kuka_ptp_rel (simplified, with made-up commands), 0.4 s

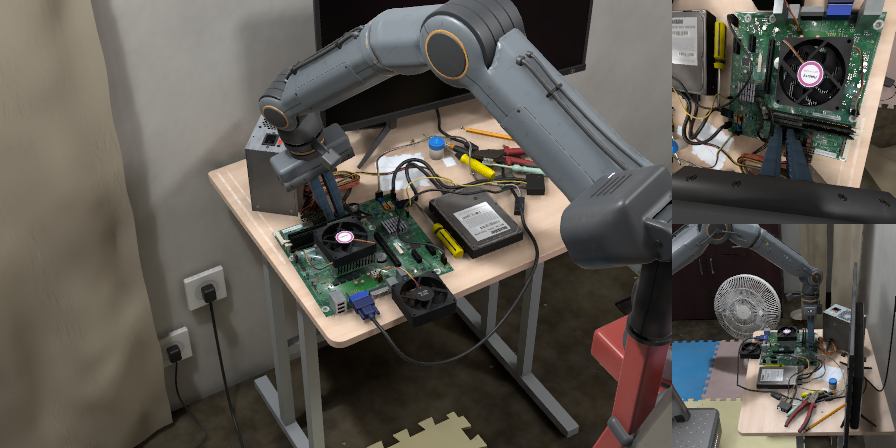R joints -20 52 79 -16 55 33, 750 163 26, -1 -24 -97, 6 97 -24, 8. Torso joints 456. Camera -564 814 1312, 67 -33 -67, -48 -88 -4

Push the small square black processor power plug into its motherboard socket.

PTP_REL {A1 2.11, A2 -1.58, A3 2.48, A4 5.50, A5 -4.04, A6 -5.22}
GRIP(9.0)
